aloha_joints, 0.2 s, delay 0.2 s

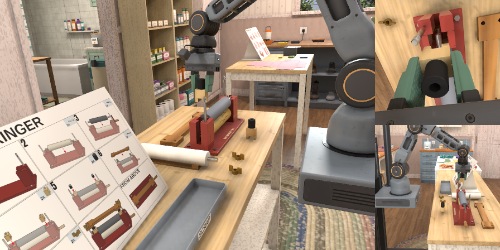R joints 9 18 104 13 61 -106, 489 -28 204, 0 20 -98, 100 0 0, 32. Torso joints 480. Base. Camera 145 838 420, 40 -85 -34, -91 -40 -6
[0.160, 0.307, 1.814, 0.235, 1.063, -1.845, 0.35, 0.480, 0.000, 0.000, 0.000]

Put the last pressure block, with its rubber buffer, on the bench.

[0.208, 0.115, 1.959, 0.227, 1.121, -1.879, 0.00, 0.480, 0.000, 0.000, 0.000]
